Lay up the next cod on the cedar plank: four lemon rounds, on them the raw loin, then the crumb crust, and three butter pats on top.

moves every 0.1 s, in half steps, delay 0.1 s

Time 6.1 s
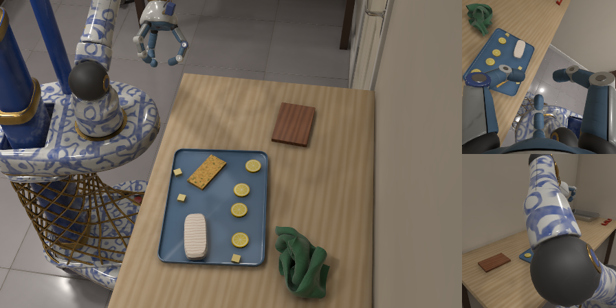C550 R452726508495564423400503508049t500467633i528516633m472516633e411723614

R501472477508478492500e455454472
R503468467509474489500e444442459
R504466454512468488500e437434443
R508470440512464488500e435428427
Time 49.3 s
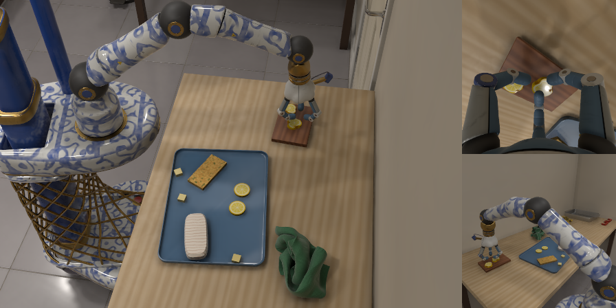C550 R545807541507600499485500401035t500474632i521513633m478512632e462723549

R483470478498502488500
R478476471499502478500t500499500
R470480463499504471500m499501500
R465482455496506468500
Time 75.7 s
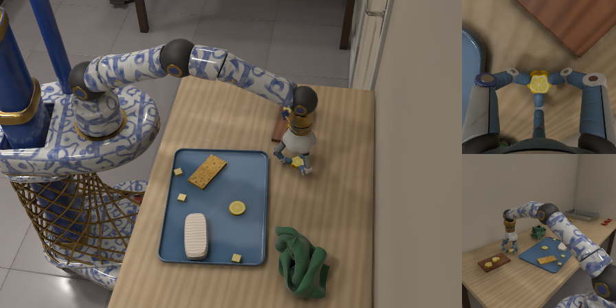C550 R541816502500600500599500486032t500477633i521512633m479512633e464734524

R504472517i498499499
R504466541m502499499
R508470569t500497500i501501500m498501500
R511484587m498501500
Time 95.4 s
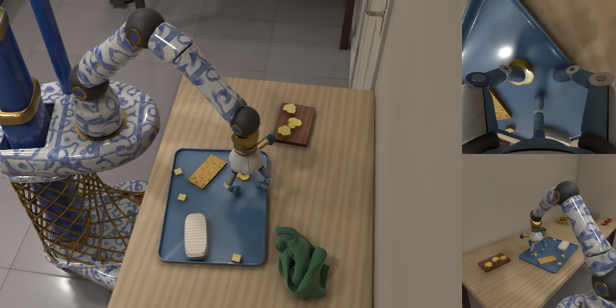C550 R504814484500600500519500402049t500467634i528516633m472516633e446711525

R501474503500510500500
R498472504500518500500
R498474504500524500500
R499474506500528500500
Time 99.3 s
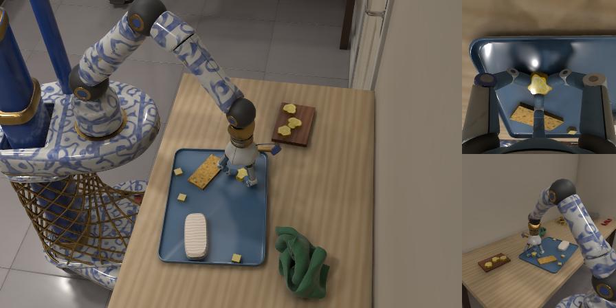C550 R501815492500600499444500417025t500479630i517510628m483510628e447709534

Rt500509497i491494497m510494496
Rt500506498i494496499m507496498
R500504500t500504499i496497499m505497499
R500502500t500498500i501501501m499501501
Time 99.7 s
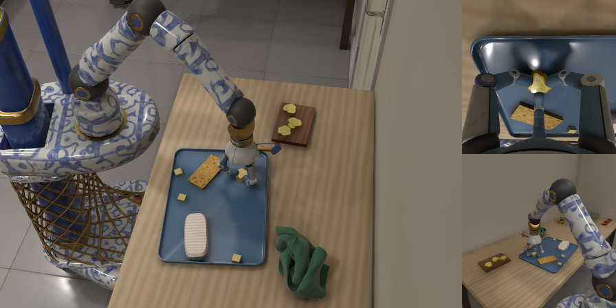C550 R502815492500600499444500417025t500479631i518510630m482510630e446709534

R500500500t500491501i507504502m492504502
Rt500491501i508505502m491505502
R500500500500482500500t500492501i507504502m492504502
R500500500500454500500t500496501m496503501
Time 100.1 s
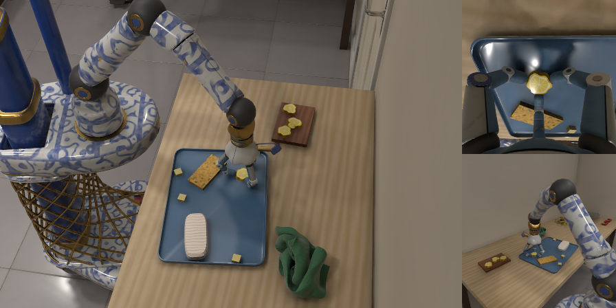C550 R502815492500600499448499415045t500469633i526515632m473515633e446709534

R500500500500426500500t500499500i502501500m499501500
R501500498500406500500
R500500500500396500500
R500500500500392500500
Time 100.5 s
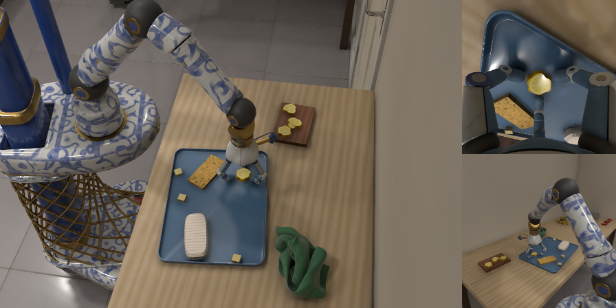C550 R502815492500600500508500400048t500468633i528516632m472516633e444708530

R500498500500418500500
R501498498500460500500
R500500500
hold
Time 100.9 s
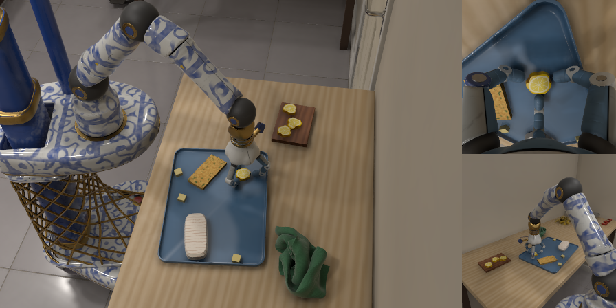C550 R502815492500600500545500410048t500468633i528516632m472516633e443708527

Ri499499500
Rt500506500i495497500m505497500
Rt500511500i490494500m510494500
R500502500t500510500
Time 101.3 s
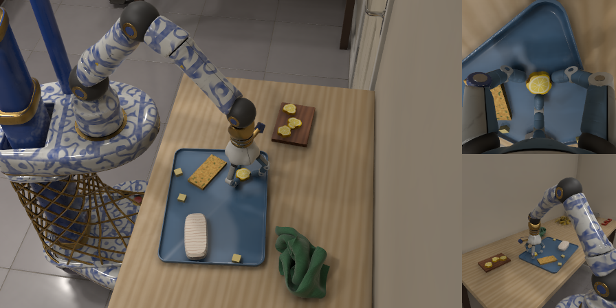C550 R502815492500600500544500410038t500474633i523514633m477514633e443708527

Rt500505500i496497500m505497500
Rt500500499i499499499m502499499
Ri498499499
hold
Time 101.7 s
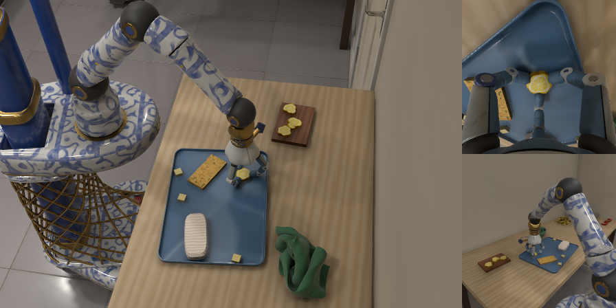C550 R502815492500600500544500410033t500475633i522512633m479513633e443708527

hold
hold
R500502500
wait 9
R500498500
R500494500
R500490500
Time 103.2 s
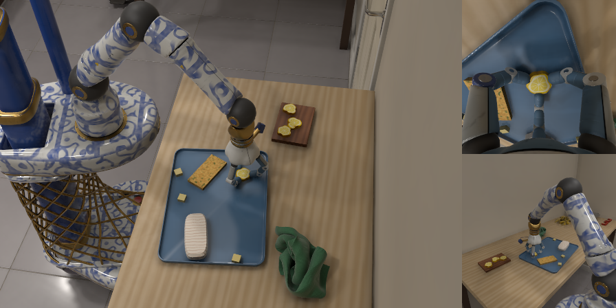C550 R502815492500600500544500410033t500475633i521512633m479512633e443708528

R500488500
hold
Rt500501500
hold
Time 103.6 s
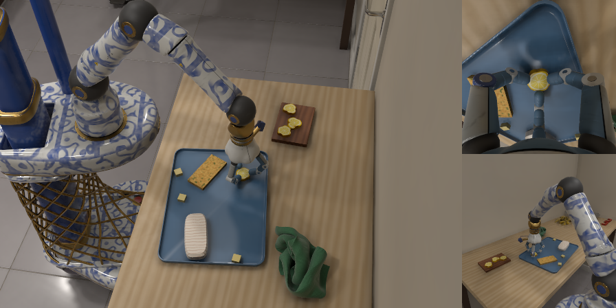C550 R502813492500600500544500410030t500476632i520511632m480512633e442707528

Rt500504500i498499500m502498500
Rt500501500i499499500m501499500
hold
R500500500500502500500t500495500i504503500m496503500
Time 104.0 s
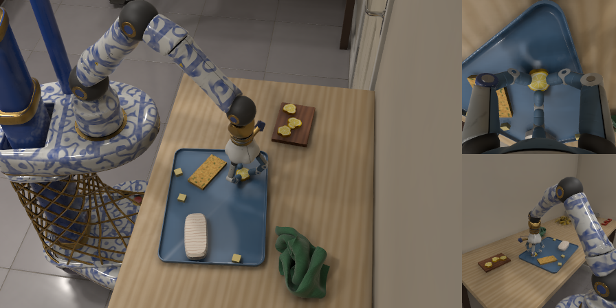C550 R502814492500600500544500410027t500478632i519510632m481511633e442707528

R500498500500512500500t500490500i509505500m491505500
R500498500500526500500t500492500i508505500
R500498500500544500500m495503500
R500500500500564500500
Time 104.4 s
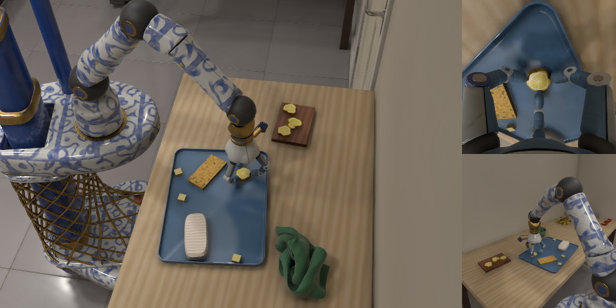C550 R502813492500600500527500404046t500469632i527515633m473515633e443707529

R499500502502584501500
R499500502502596501500
R500500500500598500500
R500502500500584500500
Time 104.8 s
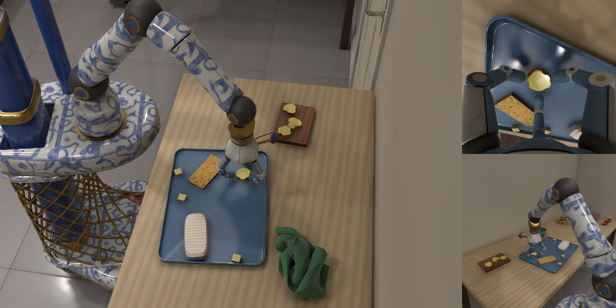C550 R502813492500600500463500407047t500469632i527516633m473516633e445708533

R500510500500548500500
R500514500
R500510500
hold
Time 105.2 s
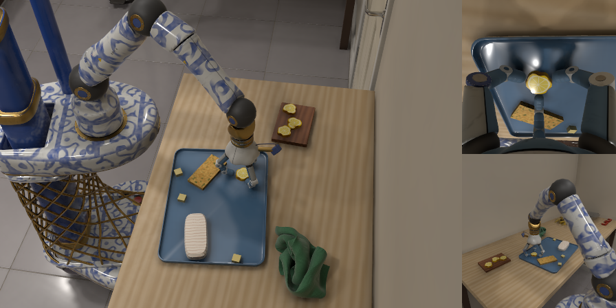C550 R502816492500600500444500417047t500469632i527516633m473516633e447709534

R500500500
hold
Rt500503500i497498500m503498500
Rt500508500i492495500m508495500
Rt500499500i499499499m501499499
Rt500505498i493496497m508496497
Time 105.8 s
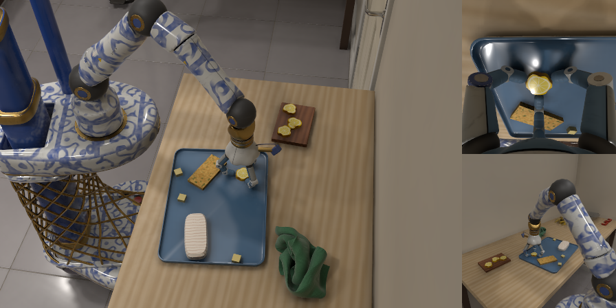C550 R502816492500600500444500417038t500473633i523513633m477513633e447709534

Rt500510495i486492492m514492492
Rt500515493i481490489m519489489
Ri484491490
Rt500511495i487492493
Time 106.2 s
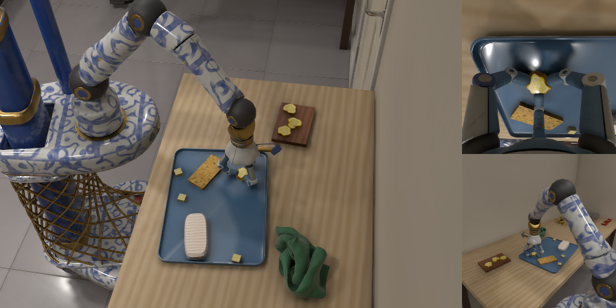C550 R502815492500600500444500417023t500478630i516509628m484509629e447709534

Rt500511496i489494495m512494494
hold
Rt500510496i491495497m509495497
Rt500507497i495497499m506497499
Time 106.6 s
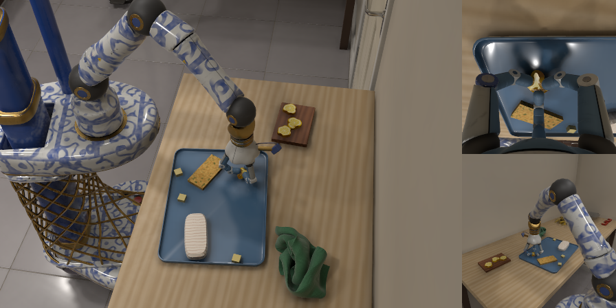C550 R502815492500600500444500417014t500481630i512507627m489506626e446709534

Rt500505499i497498501m502500502
Rt500504499i498498501m500501503
Rt500503499i499498501m499502504
Rt500503499i498498500m499501503
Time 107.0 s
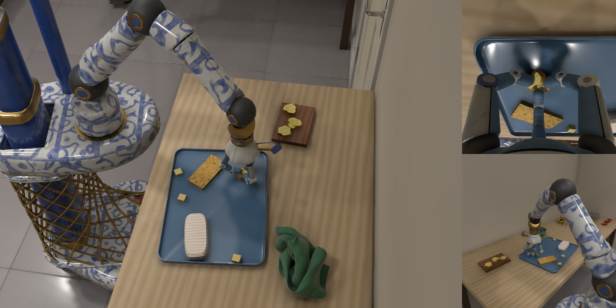C550 R502814492500600500444500417017t500481632i514510631m488506628e446709534

Rt500503499i498498500m500501503
Rt500503499i498498500m501500501
R500500500
hold
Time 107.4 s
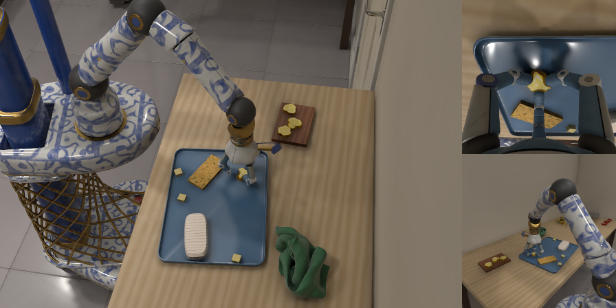C550 R502814492500600500444500417024t500479633i517511633m483510632e446709534

hold
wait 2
R500500500
hold
hold
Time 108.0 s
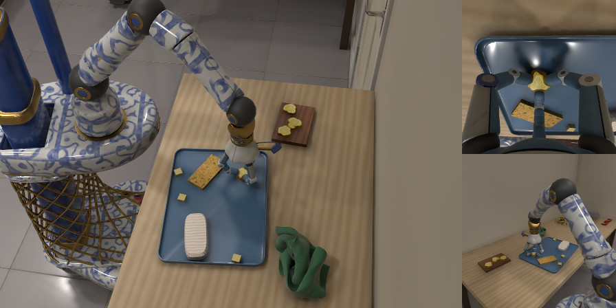C550 R502814492500600500444500417024t500479633i517511633m483510632e446709534

hold
R500500500
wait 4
R500504500t500502498i498498498m502498499
R500510500t500496499i503501499m497501500
R500512500t500491499i508504499m492504500
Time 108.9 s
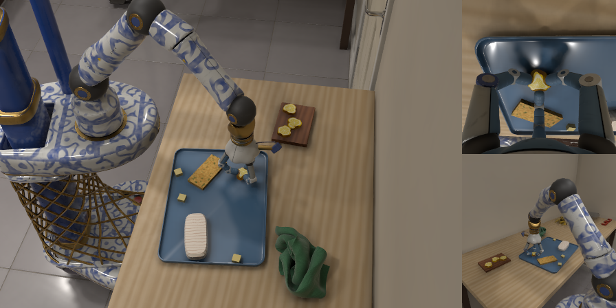C550 R502814492500600500444500417028t500477633i518511633m482511633e446709534

Rt500492500i508504500m491505500
R500504500t500493500i507504500m492504500
Rt500497500i504502500m496502500
Rm499501500
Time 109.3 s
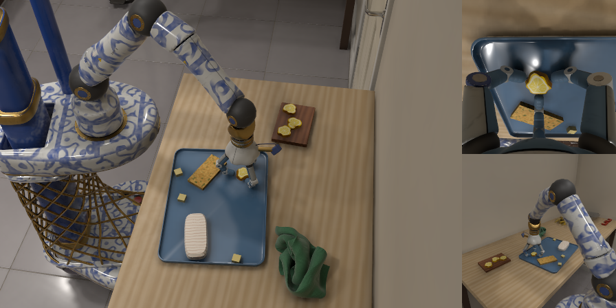C550 R502815492500600500444500417047t500468633i527516633m473516633e447709534

Rt500501500
hold
hold
R500500500500482500500
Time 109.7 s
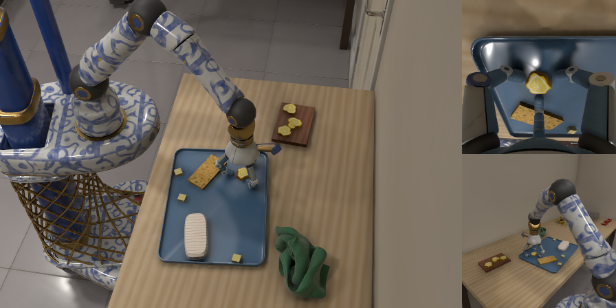C550 R502815492500600500444500417047t500469633i527516633m473516633e447709534

R500500500500454500500
R500500500500426500500
R501500498498408499500
R499500497498396499500
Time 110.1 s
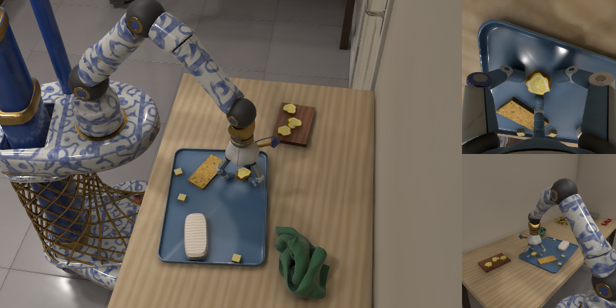C550 R502815492500600500489500401047t500469633i527516633m473516633e445709531

R498500499500392500500
R500498500500418500500
R500498500500460500500
hold
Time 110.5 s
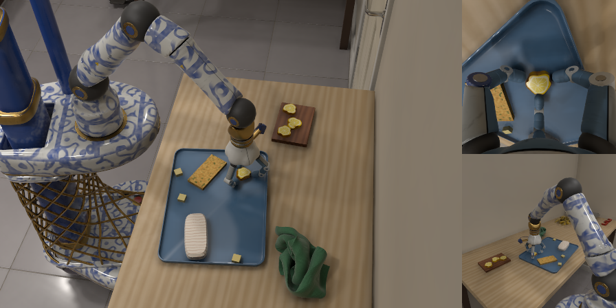C550 R502815492500600500544500410047t500469633i527516633m473516633e443708528

R500500500
Rt500499500
Rt500505500i495497500m505497500
R500502500t500510500i490494500m510494500
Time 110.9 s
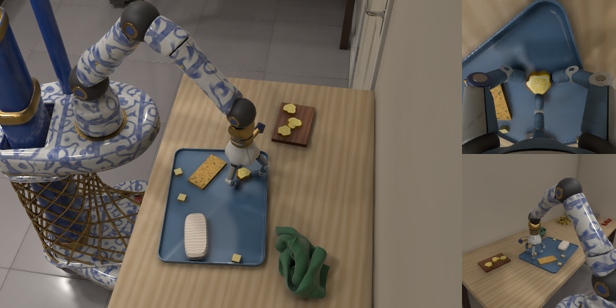C550 R502815492500600500544500410045t500470633i526515633m474515633e443708528

R500504500i491495500
Ri495498500m505497500
Rt500500499i498499499m502499499
hold
Rm502498498
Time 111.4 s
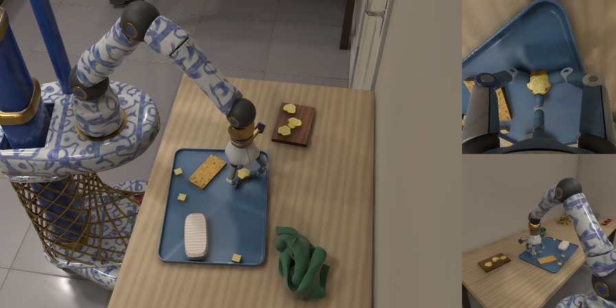C550 R502815492500600500544500410034t500475633i522513633m478513634e443708528

hold
hold
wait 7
R500500500t500500499i500500499m501500499
Rt500497500i503502500m497502500
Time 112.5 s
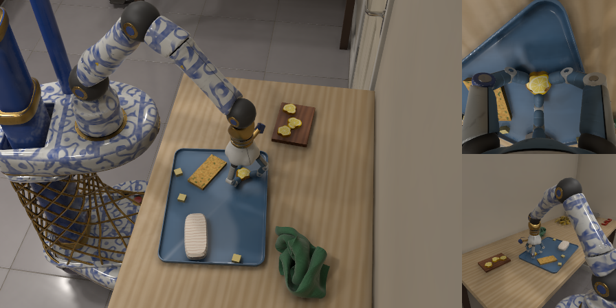C550 R502816492500600500544500410034t500474633i522512633m478512633e443708528

Rt500495500i504503500m496503500
R500504500i504502500m496503500
R500506500
Rm498501500
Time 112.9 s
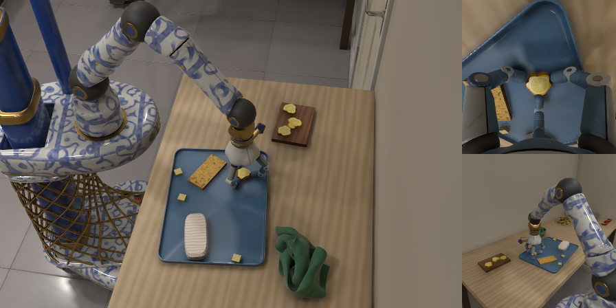C550 R502816492500600500544500410043t500470633i525515633m475515632e443708528

hold
hold
Rt500503500i496498500m503498500
R500504500
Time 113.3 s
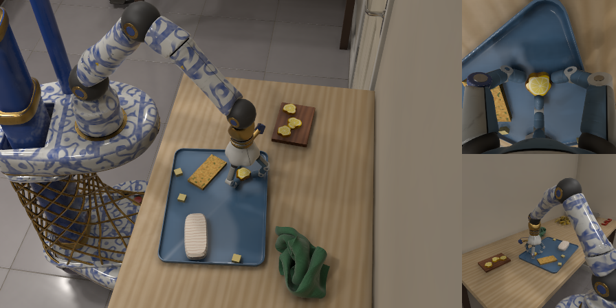C550 R502816492500600500544500410044t500470632i525515632m475515632e443708528

Rt500505500
Rt500502500i499499500
Rt500503499i496498498m504498498
Rt500505498i493496497m507496497
hold
R500504500
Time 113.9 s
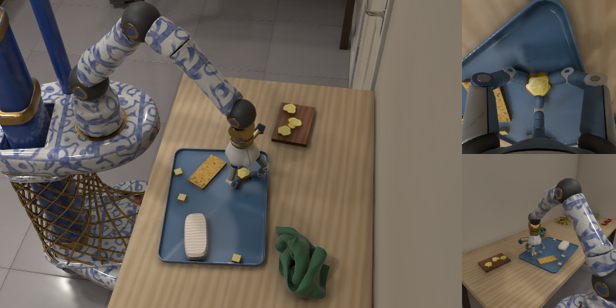C550 R502816492500600500544500410034t500475631i521512631m478513631e444708527

Rt500505499m506496498
hold
Ri494496498
Ri494496497
Rt500505498m506496497
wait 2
R500500500t500503500i496498499m504498499
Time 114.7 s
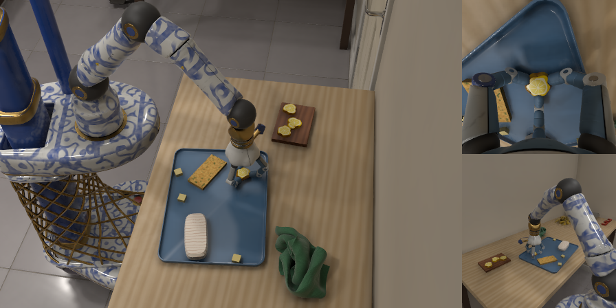C550 R502816492500600500544500410032t500476631i520511631m479512631e444709527

R500496500t500502500i497499499m503498499
R500494500i498499500m502499500
R500494500t500501500i500500501m500500501
R500492500i499500500
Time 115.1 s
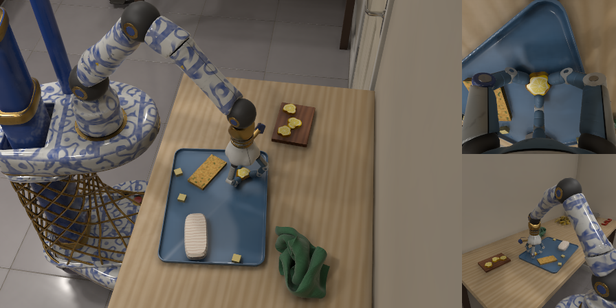C550 R502815492500600500544500410034t500475632i521512633m478513633e443708528

R500488500m501499499
hold
hold
hold
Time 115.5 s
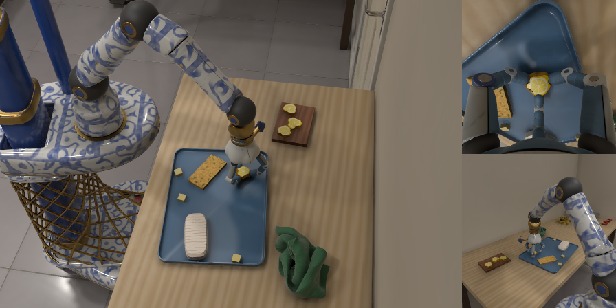C550 R502814492500600500544500410035t500475633i522513633m478513633e443708528

R506488507500494500500
R515476515500490500500
R535470530500488500500
R554474542500486500500
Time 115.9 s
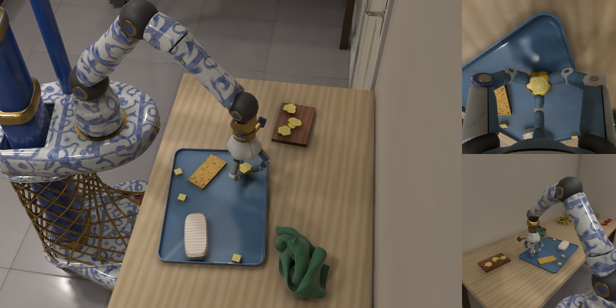C550 R505810495500600500549500413035t500475633i522513633m478513633e443707529

R572480557500486500500
R583486566500486500500
R587492572500486500500
R587498572500486500500
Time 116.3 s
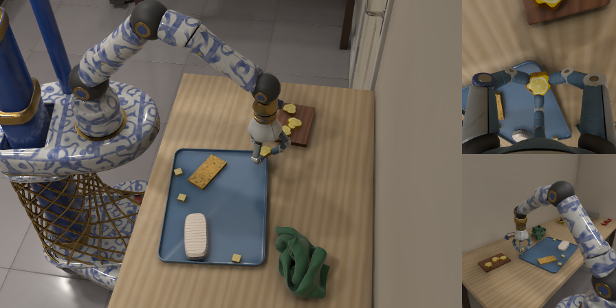C550 R522807508500600500558500418035t500475633i522513633m478513633e451713534

R586504569500486500500
R583510566501486498500
R572516557501486498500
R557520546501486498500
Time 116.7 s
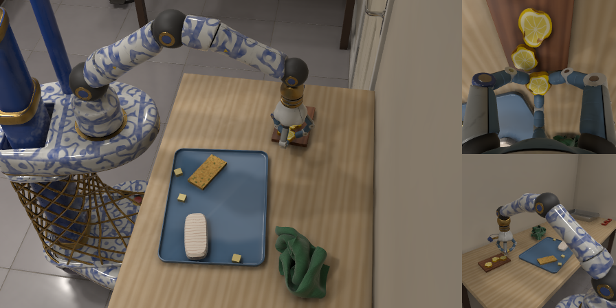C550 R538809522499600500566500425035t500475633i522513633m478513633e462724538

R536522528501488498500
R520522515501490498500
hold
R504504502
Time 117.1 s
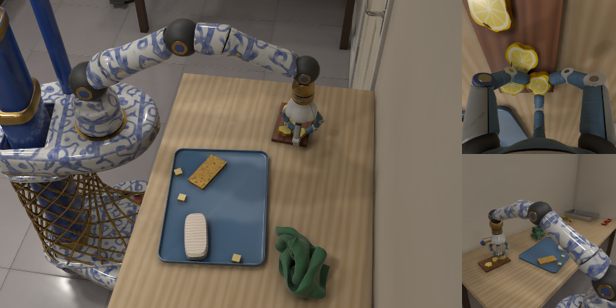C550 R544813526500600500571500429035t500475633i522513633m478513633e466730539

hold
hold
hold
hold
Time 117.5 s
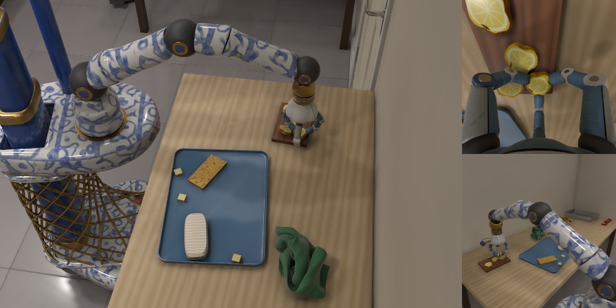C550 R544813526500600500571500429035t500475633i522513633m478513633e466730539

Rt500500499i500499500m501499500
R500498500t500497500i502501500m498501500
Rt500495500i504502499m497502499
Ri504502499m496502499
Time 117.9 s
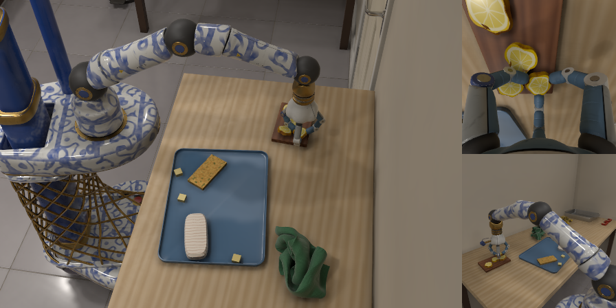C550 R544812526500600500571500429039t500472632i524514633m476514633e466730539

hold
hold
R498496499
R498492499
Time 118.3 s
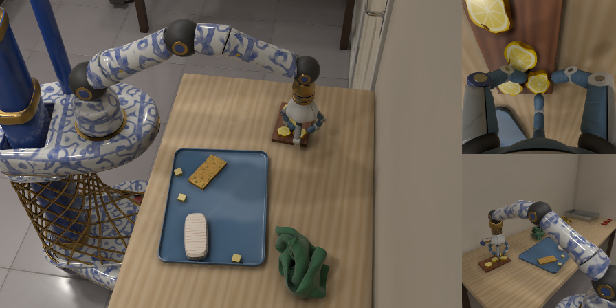C550 R544812526500600500571500429045t500470632i526515632m473515632e466730539

R500484500
R500474500
R500466500
R498464499
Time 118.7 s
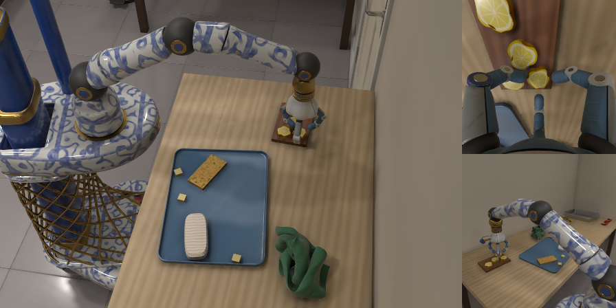C550 R544807526500600500571500429045t500470632i526515632m473516632e465729539

R500476500
R500488500
hold
R500500500
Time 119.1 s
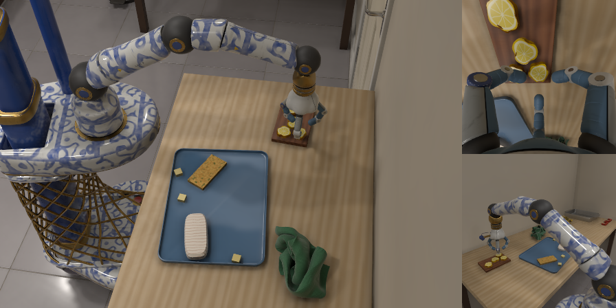C550 R544804526500600500571500429045t500470632i526515632m473516632e464728539

hold
Rt500496504i504502504m497502504
Rt500484512i516509513m485509513
Rt500466515i532518515m469518515
Rt500456509i536521509m464521509
Rt500467502i524514502m476514503
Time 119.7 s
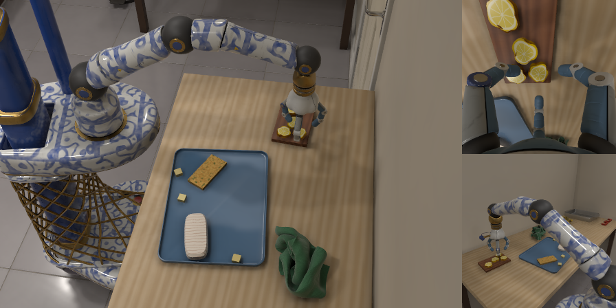C550 R544804526500600500571500429099t500444648i550529648m450529647e465728539

Rt500483498i514509498m485508498
hold
Rt500498499i504502499
Rt500502500i499499500m501500500
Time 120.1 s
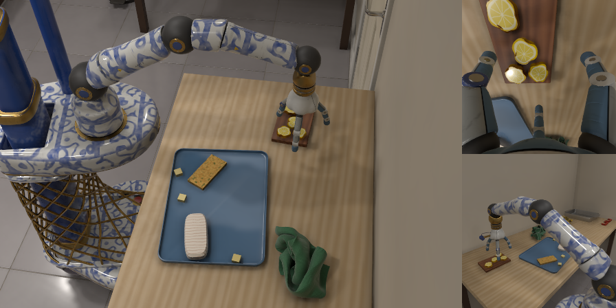C550 R544804526500600500571500429142t500419647i570541647m430540647e465728539

R494488493t500511500i494496500m507496500
R487476486t500513500i490494500m511494500
R479470474499498493500t500510500i491495500m510495500
R471474466496496483500t500506499i491495499m509495499
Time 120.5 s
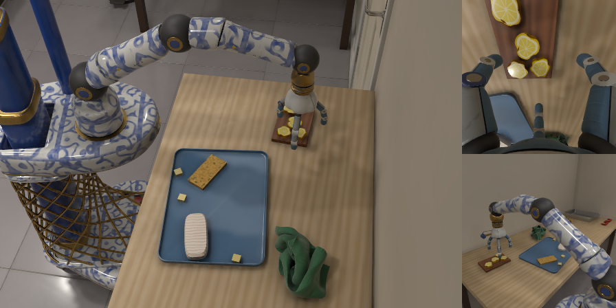C550 R542801523502600500571499430122t500432647i561535647m440535647e462724538

R462478458493494475500t500504500i491495500m510494500
R455482453491492470500t500505500i491495500m504498500
R453486447487490469500t500506500i496498500m504497500
R450488444484488467500t500505500i501500500m500499500
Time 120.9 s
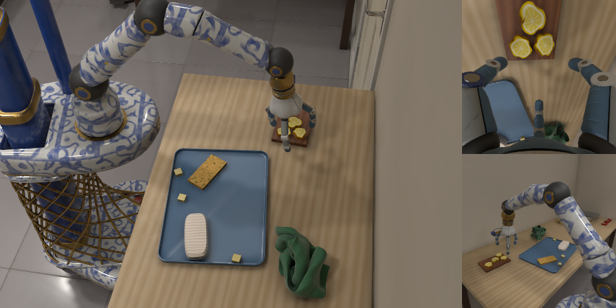C550 R534797513522597494573480435105t500438647i551530647m448530647e446708537

R445490440482488471500t500501500i493496500m509495500
R439490435479486474500t500497500i499500500m501500500
R435494427476484481500t500503500i499499500m501500500
R431494423472482488500t500509500i491495500m508495500
